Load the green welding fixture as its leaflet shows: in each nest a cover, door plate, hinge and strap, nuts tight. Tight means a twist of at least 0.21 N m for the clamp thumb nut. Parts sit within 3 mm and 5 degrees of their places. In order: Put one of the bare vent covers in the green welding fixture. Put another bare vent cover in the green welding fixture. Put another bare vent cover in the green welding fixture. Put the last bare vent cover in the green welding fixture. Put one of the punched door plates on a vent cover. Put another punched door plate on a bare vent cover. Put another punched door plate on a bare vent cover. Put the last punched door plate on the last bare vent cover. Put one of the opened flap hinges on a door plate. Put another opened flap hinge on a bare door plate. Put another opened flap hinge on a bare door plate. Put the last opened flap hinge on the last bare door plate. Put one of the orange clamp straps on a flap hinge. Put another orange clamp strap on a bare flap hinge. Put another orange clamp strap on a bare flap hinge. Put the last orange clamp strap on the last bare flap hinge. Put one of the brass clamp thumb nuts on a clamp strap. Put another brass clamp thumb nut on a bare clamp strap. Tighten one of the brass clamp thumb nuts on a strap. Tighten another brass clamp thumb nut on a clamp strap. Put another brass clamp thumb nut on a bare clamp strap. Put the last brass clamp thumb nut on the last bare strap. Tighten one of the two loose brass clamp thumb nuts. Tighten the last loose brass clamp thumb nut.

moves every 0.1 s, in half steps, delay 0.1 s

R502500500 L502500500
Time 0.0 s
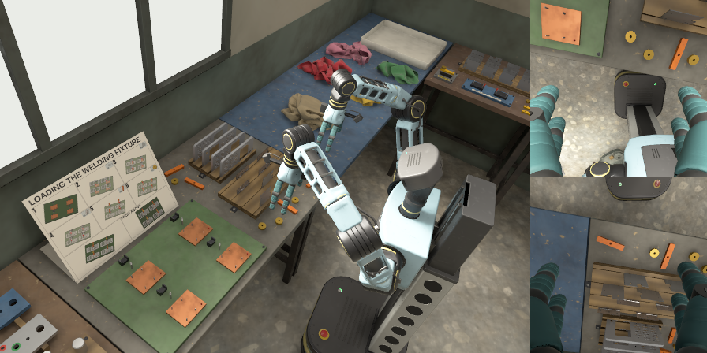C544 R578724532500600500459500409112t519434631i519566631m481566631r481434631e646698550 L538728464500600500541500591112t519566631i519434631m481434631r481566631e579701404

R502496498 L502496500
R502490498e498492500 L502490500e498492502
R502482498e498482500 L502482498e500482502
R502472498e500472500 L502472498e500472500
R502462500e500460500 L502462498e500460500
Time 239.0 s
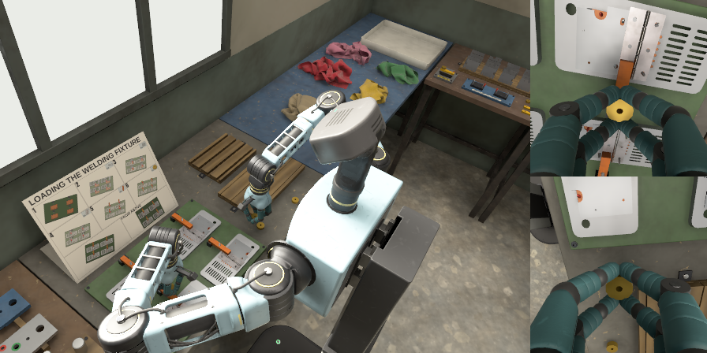C544 R515765468500600500417500556000t519494631i519508632m481508631r481493631e568684517 L458770403500600500460500408000t519508631i519494632m481494632r481507631e457691331

R380502405500376502500
R386526408498388502500
R415552429498418502500
R446566457498448502500
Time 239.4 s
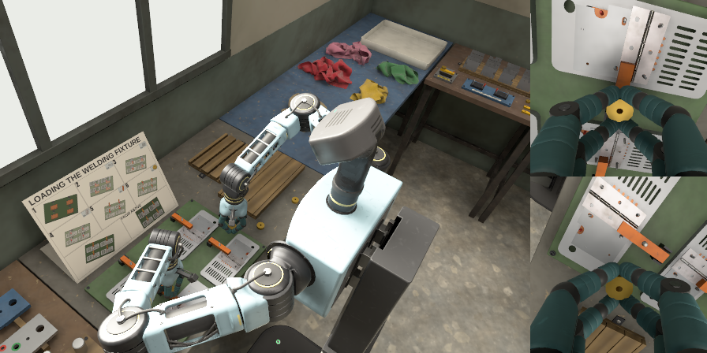C544 R497764455501600500400501493000t519494631i519508632m481508631r481493631e547684506 L458772403500600500461500408000t519508631i519494632m481494632r481507631e457692331

R477556480500474502500
hold
hold
hold
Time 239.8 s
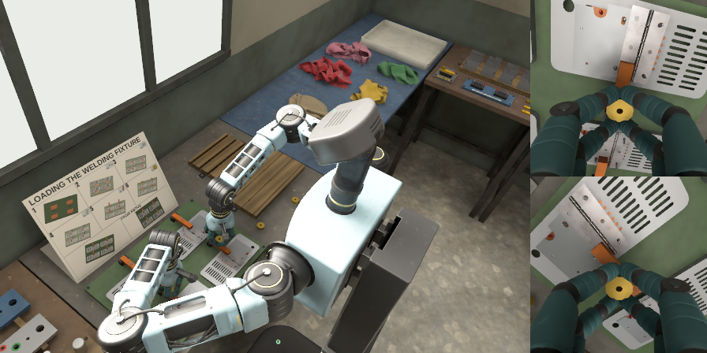C544 R490772449501600500404501470000t519494631i519508632m481508631r481493631e540689500 L458772403500600500461500408000t519508631i519494632m481494632r481507631e457692331

R502500500500500502500
hold
R502500502500498502500
R504500503500486502500 L504502501
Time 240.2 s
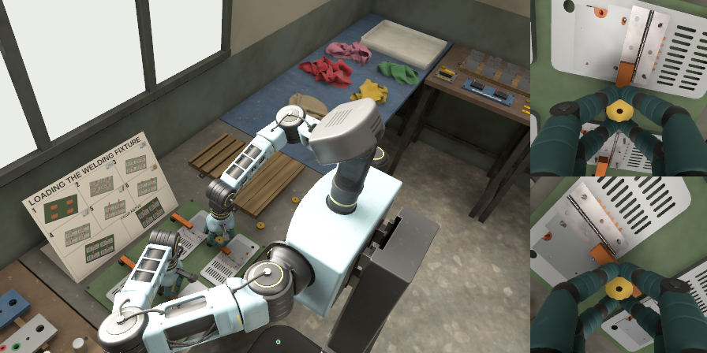C544 R490773449500600500405500470000t519494631i519508632m481508631r481493631e540689500 L458772403500600500461500408000t519508631i519494632m481494632r481507631e457692331

R504502501500470502500 L504506501
R504502501500458500500 L502510500
R504502499500454500500 L502512500
R504504499500460500500 L502512500
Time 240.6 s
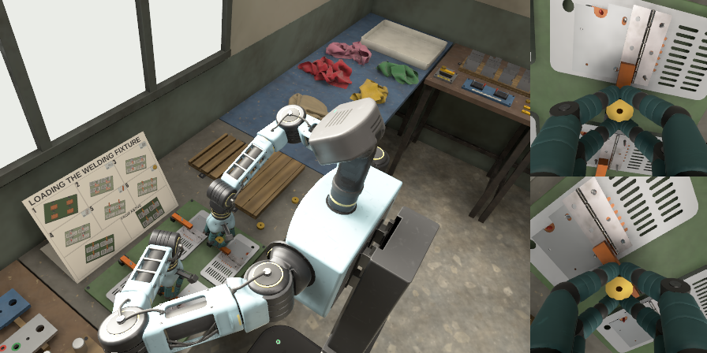C544 R490773449500600500411500453000t519494631i519508632m481508631r481493631e540689500 L458774403500600500461500408000t519508631i519494632m481494632r481507631e457693331

R504508499500470500500 L502512500
R504512501
R504514501
L502500500
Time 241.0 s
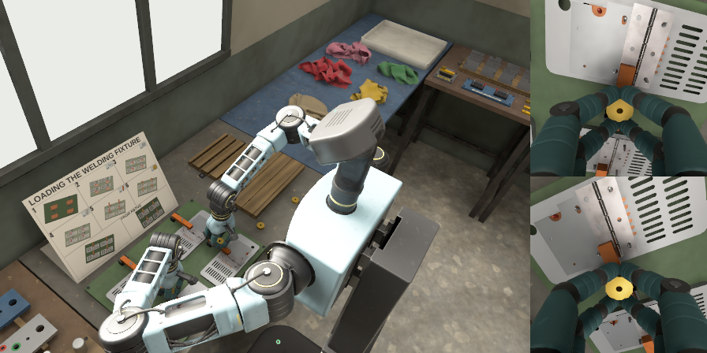C544 R490775449500600500418500443000t519494631i519508632m481508631r481493631e540690500 L458775403500600500461500408000t519508631i519494632m481494632r481507631e457693331

R502506500
hold
hold
R502500500500548500500 L502500500500548500500e497492508
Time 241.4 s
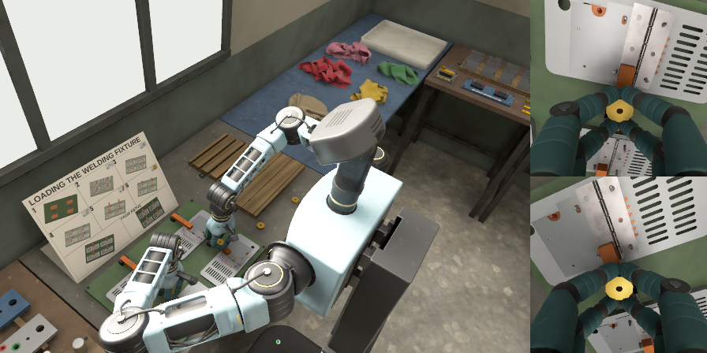C544 R490776449500600500418500442000t519494631i519508632m481508631r481493631e539690499 L458775403500600500461500408000t519508631i519494632m481494632r481507631e457693331

R500500500500598500500 L504500501500598500500
R500500500500640500500 L504500499500640502500
R502500500500658500500 L504500499500658502500
R502500502500664502500 L502500498500664500500e497490506
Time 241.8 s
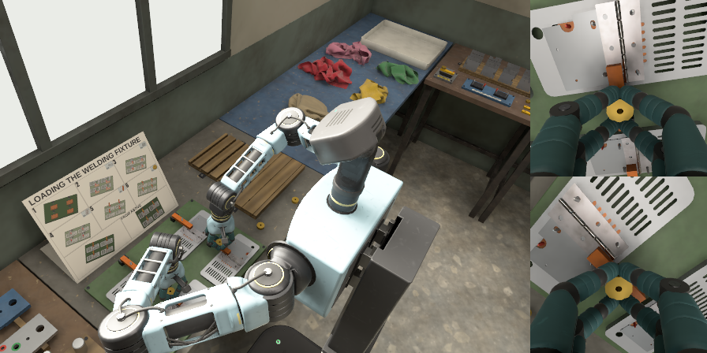C544 R490776449500600500400500497000t519493632i519507631m481508631r481493631e540692499 L458775403500600500417500444000t519508631i519494632m481494632r481507632e457692332

R502500502500666502500 L502500498500666500500
R502500500500666502500 L502500498500666500500
R502500500500666500500 L502500498500668502500e495484503
R502500500500668500500e504514501 L502500498500668502500
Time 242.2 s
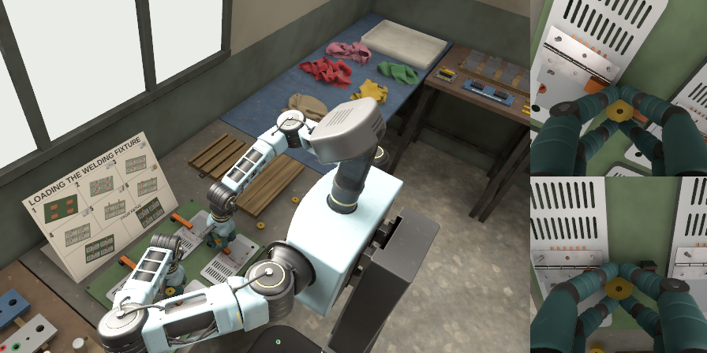C544 R490776449500600500425500567000t519493632i519507631m481508631r481493631e541694500 L458775403500600501402500517000t519508631i519494632m481494632r481507632e456691332

R502500500500668500500 L500500498500668502500
R502500502500668500500 L500500498500668500500
R502500500500668500500 L500500498500666500500
R502500500500668500500 L500500500500666502500
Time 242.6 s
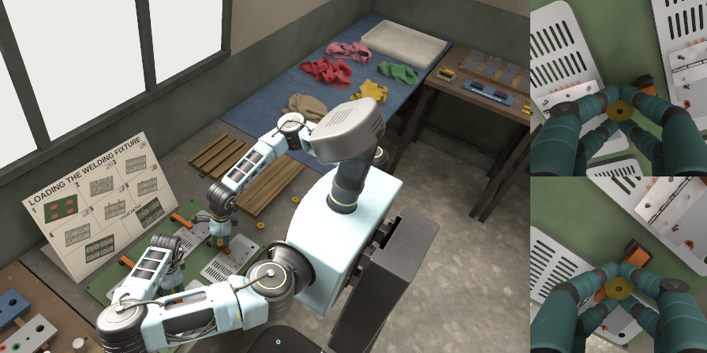C544 R490776449500600500504500600000t519493632i519507631m481508631r481493631e541696500 L458775402500600501451499587000t519508631i519494632m481494632r481507632e456688333

R502500500500668500500 L500500500500666502500
R502500500500666500500 L500500500500668502500e496490512
R502500500500666500500 L500500500500668500500
R502500500500666500500 L500502502500668500500
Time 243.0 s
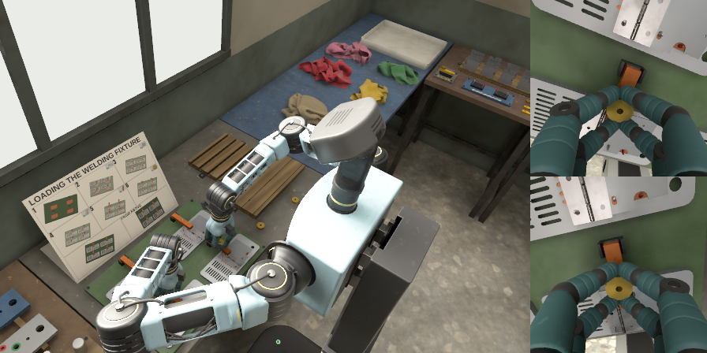C544 R490776449500600500580500561000t519493632i519507631m481508631r481493631e543700500 L458775402500600500536500593000t519508631i519494632m481494632r481507632e456687333

R502500500500668500500 L500502502500668500500
R504500501500668500500 L500502502500668502500e494484511
R502500500500668500500e509524497 L500500502500668502500
R502500500500668500500 L502500502500668500500
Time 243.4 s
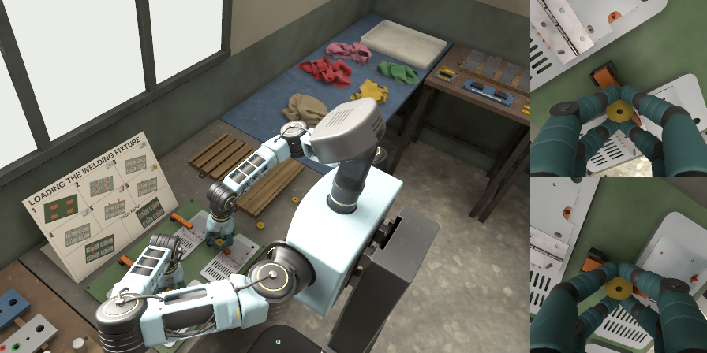C544 R490776449500600500597500477000t519493632i519507631m481508631r481493631e545704500 L457776403500600500595500532000t519508631i519494632m481494632r481507632e455686334

R502500500500668500500 L502500502500668500500
R502500500500668500500 L502502502500668500500
R502500500500668500500 L504502503500668500500
R502500500500668500500 L504502503500666500500
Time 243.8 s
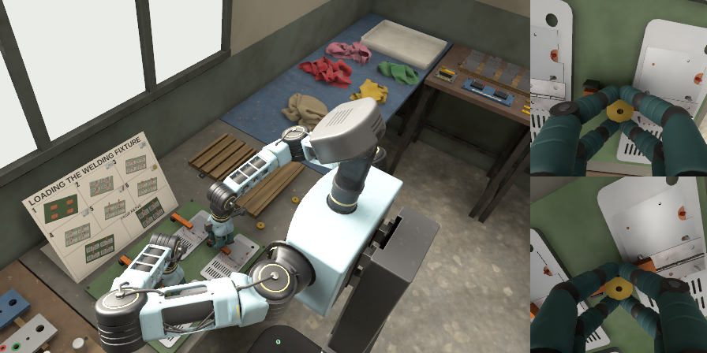C544 R490776449500600500534500406000t519493632i519507631m481509631r481494631e547709499 L457775403500600500578500438000t519508631i519494632m481494632r481507632e454683336

R502500500498658500500 L504502503500658500500
R502500500500618500500 L504502501500618500500
R502500500500570500500 L502502500500572500500
R502500500500532500500
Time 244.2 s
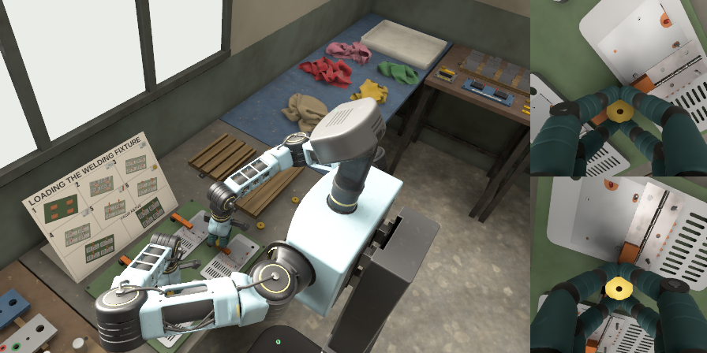C544 R490776449500600500470500405000t519493632i519507631m481508631r481494631e548712498 L458776403500600500524500403000t519508631i519494632m481494632r481507632e454682337

hold
hold
hold
hold
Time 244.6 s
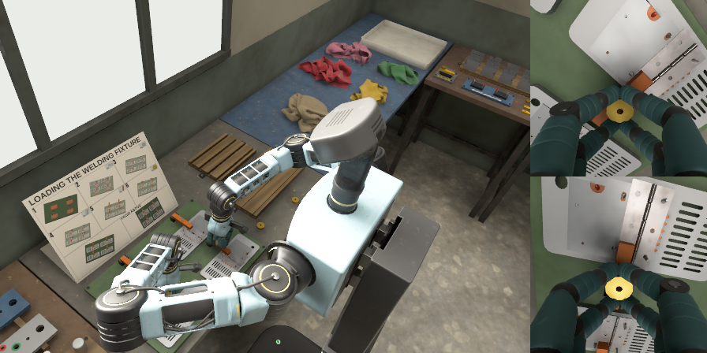C544 R490776449500600500462500408000t519493632i519507631m481509631r481494631e548713498 L458776403500600500515500401000t519508631i519494632m481494632r481507632e454682337

R502500500500496500500m500495498 L502502500500494500500m500505497
R502500500500490500500t500501498i500497498m500498498r500502498 L502502498500488500500t499499499i500502498m500502498r500496498
R502500500500478500500t500496499i500503499m500502499r500496499 L502502498500476500500t499503500i500496499m500496499r500502499
R502500500500460500500t500493500i500507500m500505500r500493500 L502500498500460500500t499506501i500492500m500492500r500506500
R502498500500426500500t500493501i500507500m500506501r500493501 L502500498500424500500t500506501i500492500m500492500r500507500e500502500
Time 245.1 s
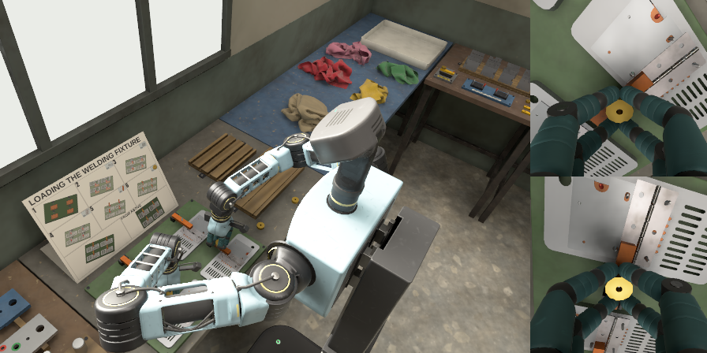C544 R490776449500600500468500405001t519491631i519508631m481509630r481492630e548713498 L458776403500600500521500402000t519509630i519493631m481492631r481507631e454682337

R502496500500390500500i500507500r500494501 L502498498500390500500t500505500i500492500m500493500r500508500
R502494500500362500500t500498500i500503500r500497500 L502496498500362500500m500497500r500506500
R502494500500348500500i500501500m500501500r500499500 L504494501500348500500t500501500i500499500r500502500
R502496498500342500500i500499500e487464508 L504494501500340500500t500499500m500501500r500499500e501508496
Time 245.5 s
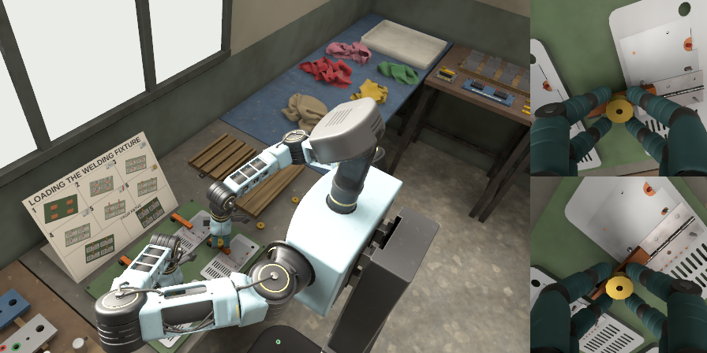C544 R490776449500600500522500403013t519486631i519515631m481515631r481485631e547710499 L457776403500600500570500429014t519515631i519485631m481485631r481516631e454683336

R502496500500338500500 L502496500500338500500
R502498500500338500500 L502498500500338500500
R502498500500338500500 L502498498500338500500
R502498500500338500500 L502498500500338500500e501506494
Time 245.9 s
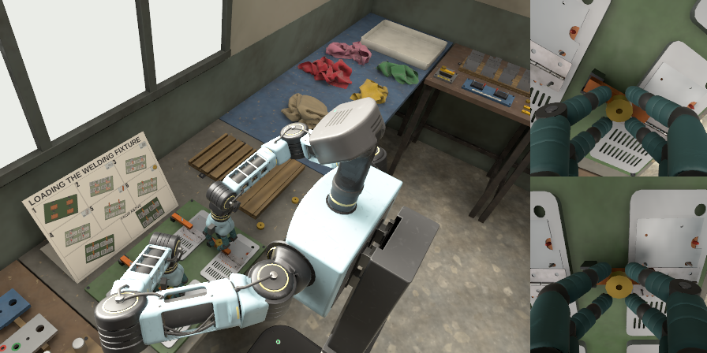C544 R490775449500600500588500452013t519485631i519514631m481515631r481485631e545705500 L457775403500600500600500505012t519514631i519485631m481486631r481514631e455684335

R502498500500338500500 L504498501500336500500
R504498501500338500500 L504498501500336500500
R504498501500338500500 L504498501500336500500
R502498500500336500500 L502500498500338500500
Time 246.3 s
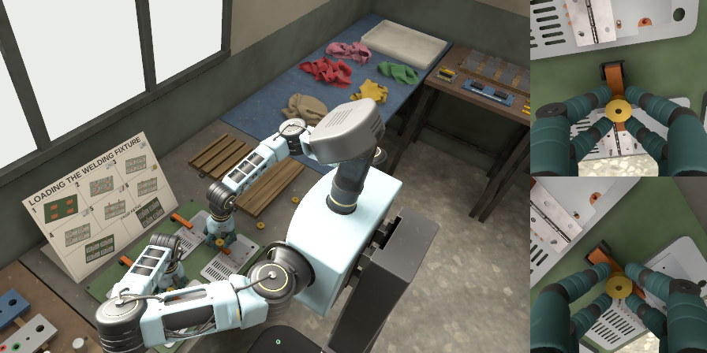C544 R490775449500600500590500545013t519485631i519514631m481515631r481485631e543701500 L458775403500600500552500585012t519514631i519486631m481486631r481514631e455687334

R502500500500336500500 L502500500500338500500e500506498
R502500500498336500500e490474498 L502500500500338500500
R502500500498338500500 L502498500500338500500
R504498501500338500500 L502498500500338500500
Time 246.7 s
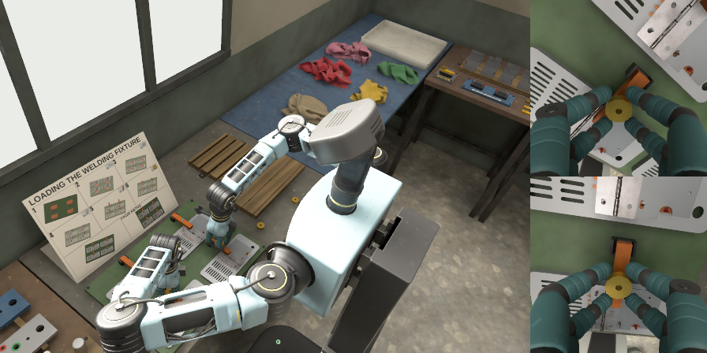C544 R490775449500600500535500594013t519485631i519514631m481515631r481485631e542698500 L458775403500600501481499598012t519514631i519486631m481486631r481514631e455687333

R504498501500338502500 L502498500500338500500
R504498501500338502500 L504500499500336500500
R502498500500338500500 L502498500500336500500
R502500500500338500500 L502500500500336500500
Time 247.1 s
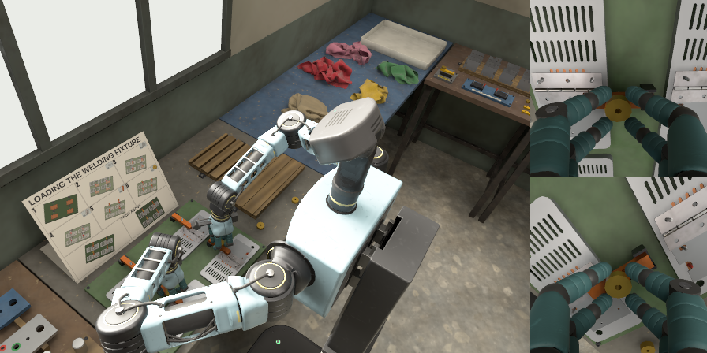C544 R490775449499600500452500588013t519485631i519514631m481515631r481485631e541695500 L458775403500600501413499550012t519514631i519486631m481486631r481514631e456689332

R502502500500338500500 L502500500500338500500e502512500
R502502500500336500500 L502502500500338500500
R502502500500336500500 L504502501500338498500
R502502500500336500500 L504502501500338498500e502512500
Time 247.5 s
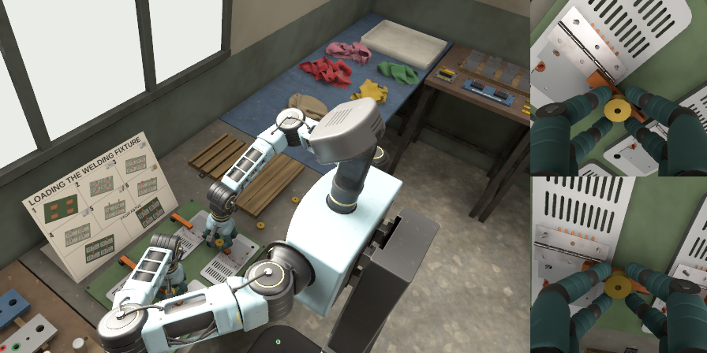C544 R490775449499600500402499521013t519485631i519514631m481515631r481485631e540692500 L457775403499600500406499467012t519514631i519486631m481486631r481514631e456691332

R502502500500346500500 L502502500500344500500
R502502500500386500500 L502502500500384500500
R504500501500432500500
hold
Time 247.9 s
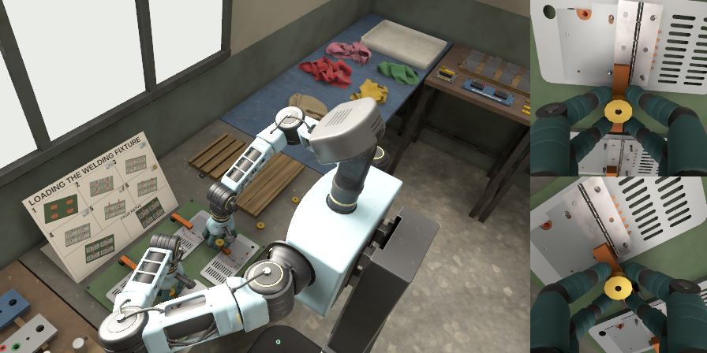C544 R490776449500600500414500449013t519485631i519514631m481515631r481485631e539690499 L457776403500600500454500411012t519514631i519486631m481486631r481514631e457693331

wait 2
R502500500
hold
Rt500505500i500495500m500495500r500505500 Lt500496500i500504500m500504500r500496500
hold
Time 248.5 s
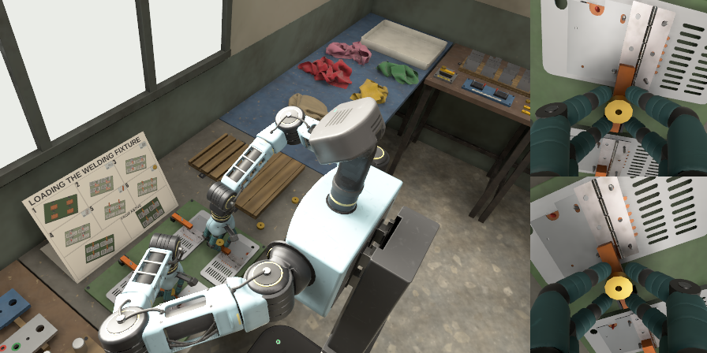C544 R490776449500600500418500442013t519485631i519514631m481515631r481485631e539690499 L457776403500600500461500408012t519514631i519486631m481486631r481514631e457693331

Rt500505500m500495500r500505500 Lt500496500i500504500m500504500r500496500
Rt500505500i500495500m500495500r500505500 Lt500496500i500504500m500504500r500496500
Rt500501500i500495500m500495500r500505500 Lt500499500i500505500m500504500r500496500
Ri500495500m500499500r500505500 Lt500501500i500505500m500505500r500496500
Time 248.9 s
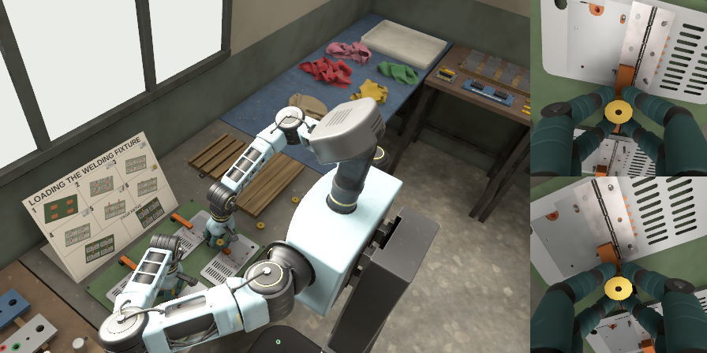C544 R490776449500600500418500442003t519491632i519510631m481510631r481491631e539690499 L458776403500600500461500408004t519510631i519489631m481490631r481510631e457693331

Rt500504498i500496498m500496498r500504498 Li500505500m500499500r500495500
Rt500508497i500492496m500491496r500508496 Lt500496499i500504498m500503498r500497498
Rt500510495i500488493m500487493r500512493 Lt500492497i500508496m500508496r500493496
Rt499509496i500487494m500487494r500513494 Lt500490496i500512493m500513494r500488494
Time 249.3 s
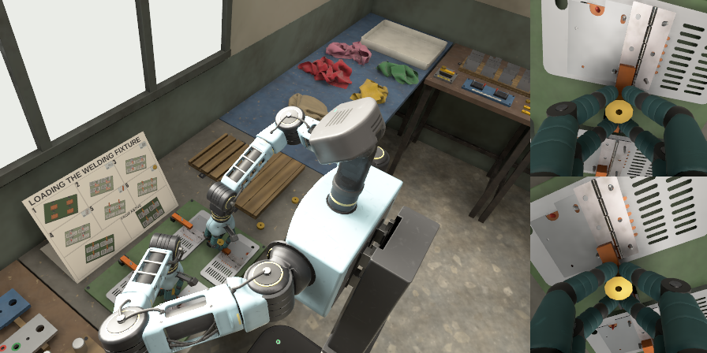C544 R490776449500600500418500442000t519492631i519508631m481508631r481493631e539690499 L458776403500600500461500408002t519510631i519492632m481492631r481507632e457693331

R502498500500508500500i500488494r500512494 L502498500500508500500
R502498500500548500500 L502498500500548500500i500512494
R502498500500596500500 L502496498500596500500e497492506
R502498500500634500500 L502496498500634500500
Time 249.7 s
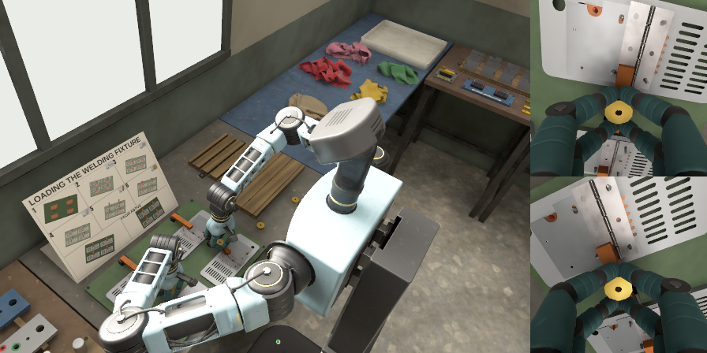C544 R490776449500600500415500447000t519494630i519507631m481507630r481494631e539691499 L458776403500600500456500410000t519507630i519493630m481494630r481506630e457693331

R502498500500656500500 L502496498500654502500
R504498501500662500500 L502498500500662502500e494486509
R504498501500666500500 L502498500500666502500
R504498501500668500500 L502498500500668500500
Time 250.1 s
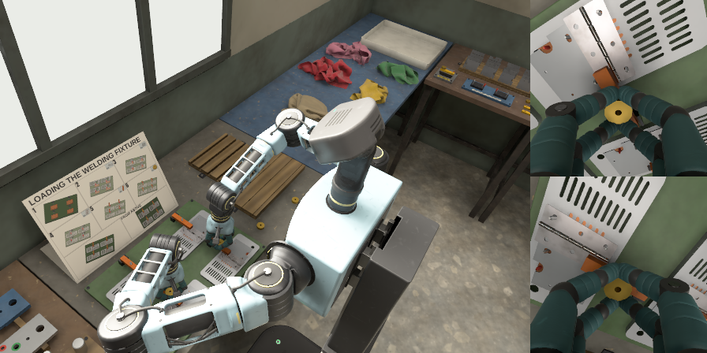C544 R490776449500600500402500518000t519496630i519504630m481506630r481494630e540693500 L458776403500600500407500463000t519506630i519493630m481494630r481506630e457692332

R502498500500668500500 L502496500500668500500
R502498500500668500500 L502498498500668500500e497488508
R502498498500668500500 L502498498500668502500
R502496498500668500500 L502498500500668502500
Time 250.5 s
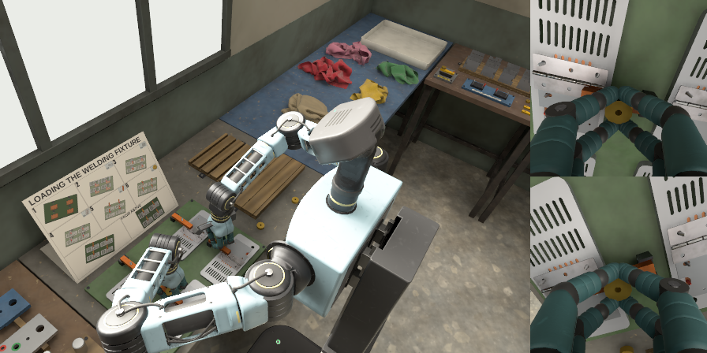C544 R490776449500600500451500587000t519496629i519504629m481506630r481494630e541696500 L458776403500600500413500548000t519506630i519493630m481494630r481506631e456690332

R502498498502666500500 L502498500500668502500e494484509
R502498498502666500500e506516501 L502498500500666500500
R502498498502666500500 L502496500500666500500
R502498500502668502500 L502496500500668500500
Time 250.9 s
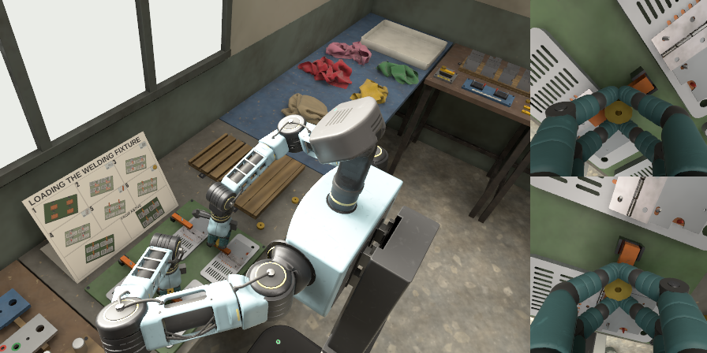C544 R490776449501600500536500593000t519496629i519504630m481506630r481494630e542699500 L458776403500600500482500598000t519506630i519493630m481494630r481506631e455688334

R502498500500668502500 L502498500500668500500
R502498500500668502500 L502498500500668500500
R502498500500668500500 L502498500500668500500e496488510
R502498500500668500500 L502498500500668500500
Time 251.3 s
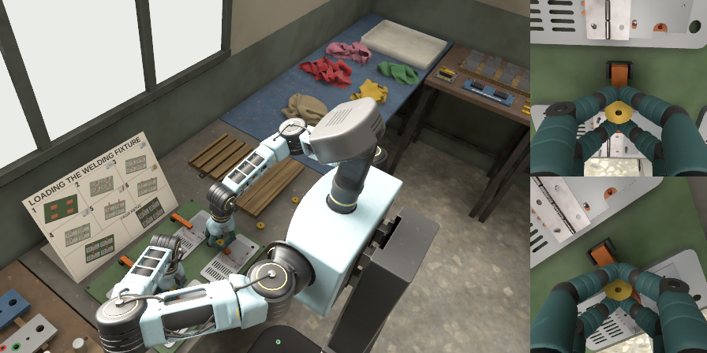C544 R490776449500600500595500532000t519497629i519504630m481507630r481495630e544702500 L458776403500600500564500577000t519506630i519493630m481494630r481506631e455687335

R500498500500668500500 L502498500500668500500
R502498500500668500500 L502496500500666500500
R502498500500668500500 L502498500500666500500e496486510
R502498500500668500500 L502498500500668500500
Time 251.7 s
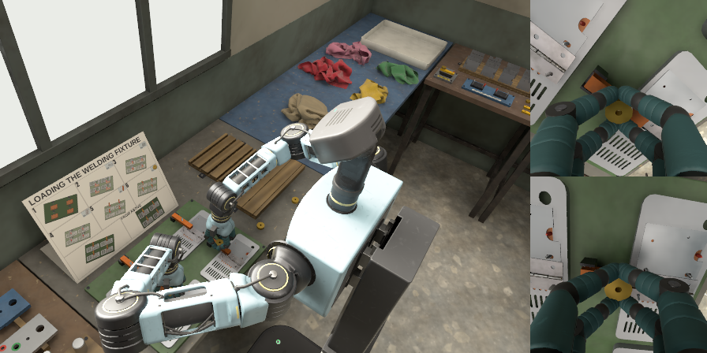C544 R490776449500600500585500447000t519497629i519504630m481507630r481495630e546706500 L458776403500600500600500499000t519506630i519493630m481494630r481507631e455685335

R502498500500666500500 L502498500500668500500
R502498500500666500500e507526493 L502498500500668500500
R502498500500658500500 L502498500500658500500e497488508
R502496500500620500500 L502498498500618500500
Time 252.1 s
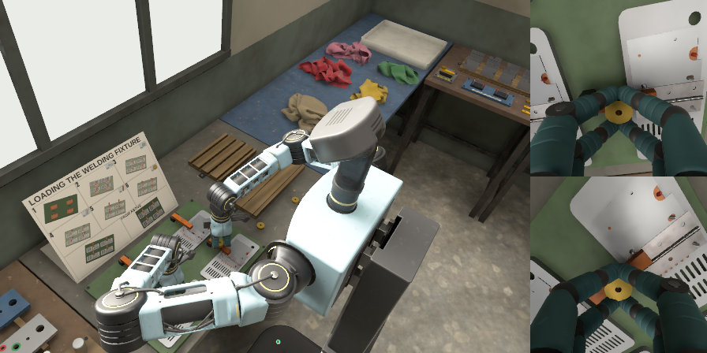C544 R490776449500600500513500401000t519496629i519504630m481507630r481495630e548711499 L458776403500600500563500422000t519506630i519493630m481494630r481507631e454683336

L502496500500570500500
L502498500500532500500
hold
hold
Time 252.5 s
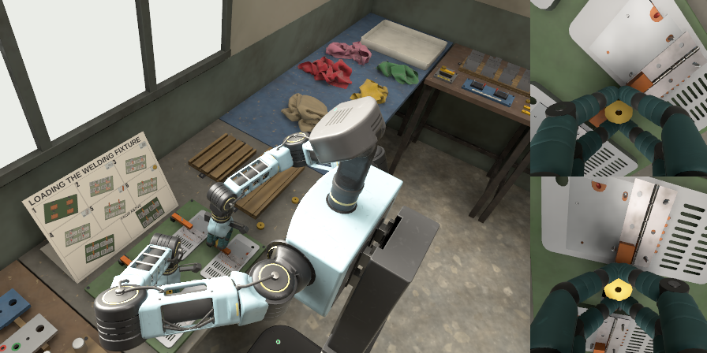C544 R490776449500600500463500407000t519496629i519504630m481507630r481495630e548713498 L458776403500600500518500402000t519506630i519493630m481494630r481507631e454682337

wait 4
L502496498
R502494500
hold
hold
R502496500500498500500t500504498i500493496m500490495r500510495 L502496498500496500500t499495498i500510495m500510495r500490495
R502496500500492500500t500498500i500500499m500497498r500502498 L502496498500492500500t499500499i500503498m500503498r500497498
R502496500500478500500t500492501i500507501m500505500r500494500 L502496498500478500500t499506501i500496500m500495500r500505500
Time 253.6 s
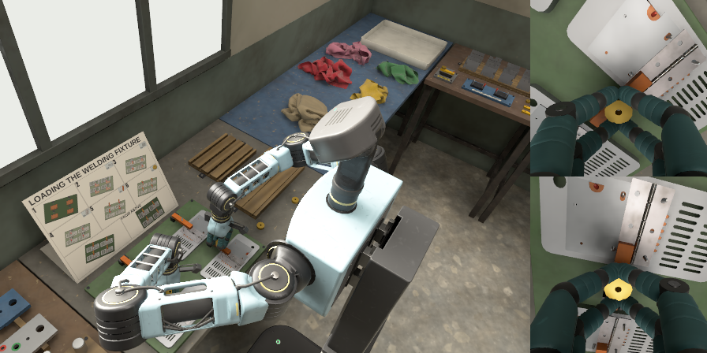C544 R490776449500600500462500407000t519496629i519504630m481507630r481495630e548713498 L458776403500600500516500401000t519506630i519493630m481494630r481507631e454682337

R502494500500460500500t499490502i500509502m500507501r500492501 L502496498500462500500t500507501i500493501m500492501r500508501
R502494500500426500500t499490502i500509501m500508501r500491501 L502496500500426500500t500507501i500493501m500493501r500508501
R502496500500390500500t499493501i500508501r500493501 L502496500500390500500i500494501m500495501e500506500
R502496500500362500500t500498500i500503500m500502500r500497500 L502496500500362500500t500501500i500497500m500498500r500502500
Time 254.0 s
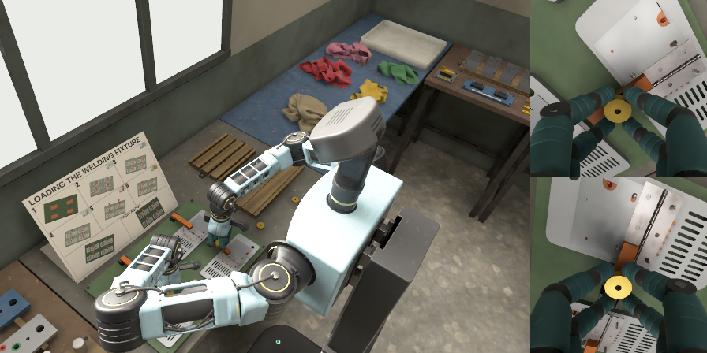C544 R490776449500600500486500401012t519486631i519513631m481514631r481486631e547711499 L458776402500600500540500408011t519514631i519486631m481487631r481514631e454682336

R502496500500348500500t500501500r500501500 L502494500500348500500i500499500
R504496501500342500500i500499500r500501500 L504494501500342500500i500501500r500499500
R504496499500340500500 L504496501500338500500e501506496
R504496501502338500500i500499500 L504498501500338500500
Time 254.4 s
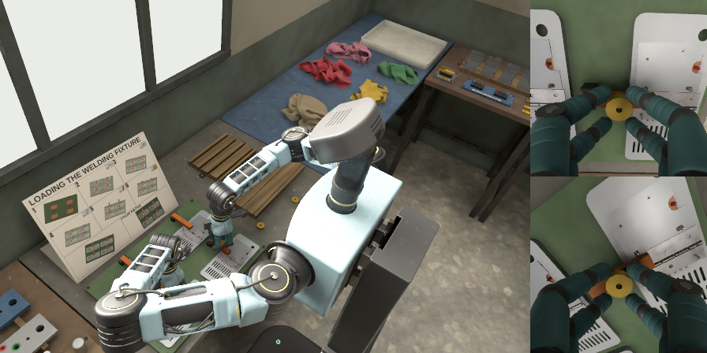C544 R490775449500600500551500414014t518485631i519515631m481515631r481485631e546708500 L457775403500600500589500454013t519515631i519485631m481485631r481515631e455684335

R502498500500338500500 L502498498500336500500
R502498500500336500500 L502498498500338500500
R502498500500336500500 L502498500500338500500
R502498500500336500500 L502498500500338500500e501506496
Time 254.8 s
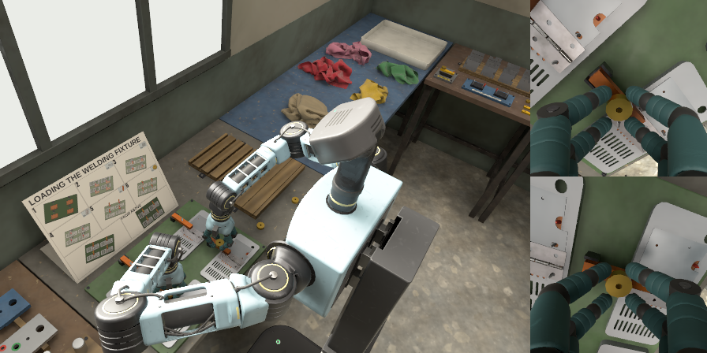C544 R490775449500600500598500482013t518486631i519515631m481515631r481485631e544704500 L458775402500600500593500537013t519514631i519486631m481485631r481514631e455685334

R502498500500338500500 L504498501500336500500
R502500500500338500500e490472500 L502498500500336500500
R502498500500338500500 L504498501500338500500
R504498501500338500500 L502498500500338500500
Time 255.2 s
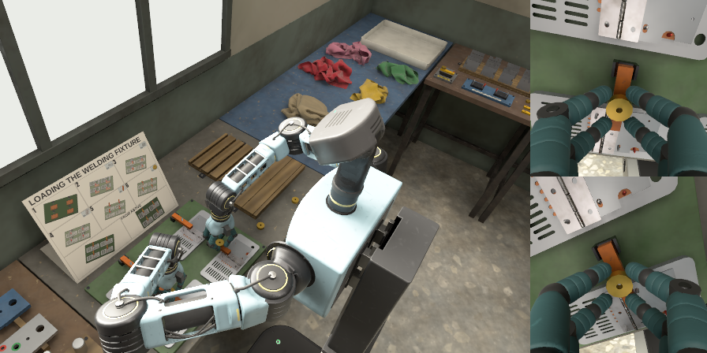C544 R490775449500600500578500563013t518486631i519514631m481515631r481485631e543700500 L458775402500600500533500594013t519514631i519486631m481485631r481514631e455686334

R504498501500338500500 L504500501500338500500
R504500501498338500500 L502500500500336500500
R502500500498338500500 L502500498500336500500e502512498
R502500500500336500500 L502498500500338500500
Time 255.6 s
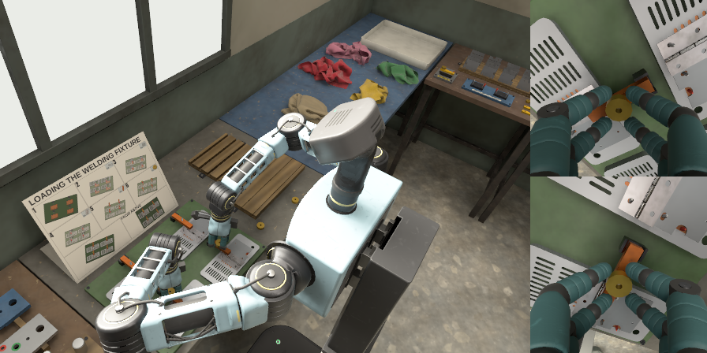C544 R490775449500600501504499600013t518486631i519514631m481515631r481485631e541696500 L458775403500600501451499587013t519514631i519486631m481485631r481514631e456688333

R502498500500336500500 L502498500500338500500
R502498500500336500500 L502498500500338500500
R504500501500338500500 L504500501500338500500e500506502
R502502500500338500500 L502502500500338500500
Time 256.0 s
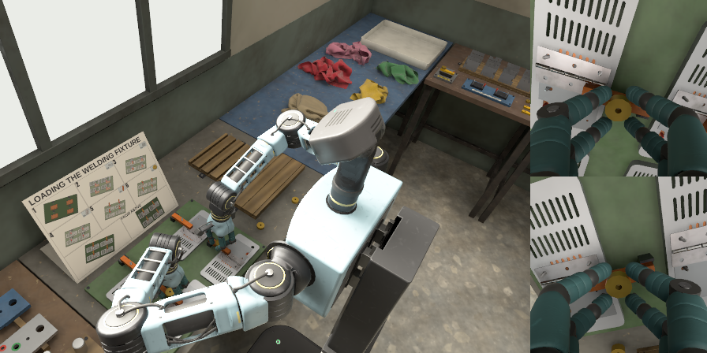C544 R490775449500600500420500560013t518486631i519514631m481515631r481485631e540693500 L457775402500600501400500509013t519514631i519486631m481485631r481514631e456690332

R502502500498338500500 L504502501500338500500
R502502500500338500500 L502502500500336498500
R502502500500346500500 L502502500500344498500
R502500500500384500500 L502502500500384500500
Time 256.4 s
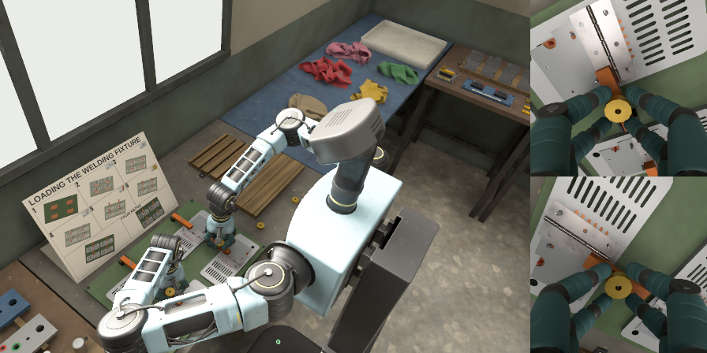C544 R490776449500600500401500489013t518486631i519514631m481515631r481485631e540692500 L458776403499600500421500439013t519514631i519486631m481485631r481514631e456691332

L502500500500432500500
hold
hold
L504498501500496500500
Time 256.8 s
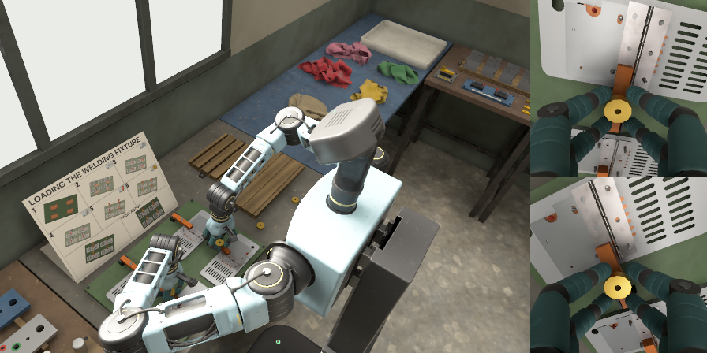C544 R490776449500600500418500443013t518486631i519514631m481515631r481485631e539691499 L457776403500600500460500408013t519514631i519486631m481485631r481514631e457693331

hold
hold
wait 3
R504502501
hold
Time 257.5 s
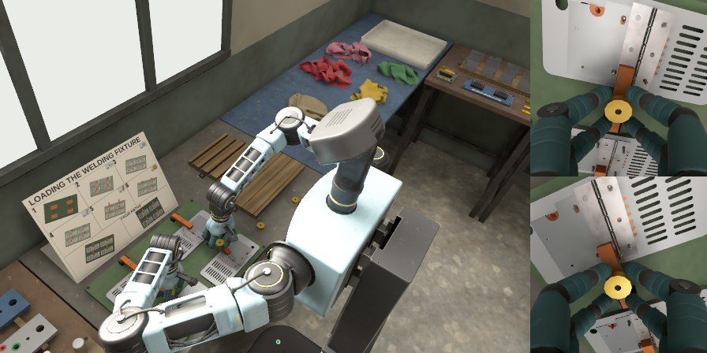C544 R490776449500600500418500442013t518486631i519514631m481515631r481485631e539691499 L458776403500600500461500408013t519514631i519486631m481485631r481514631e457693331

hold
hold
hold
Rt500506500i500495500m500495500r500506500 Lt500495500i500506500m500505500r500495500
hold
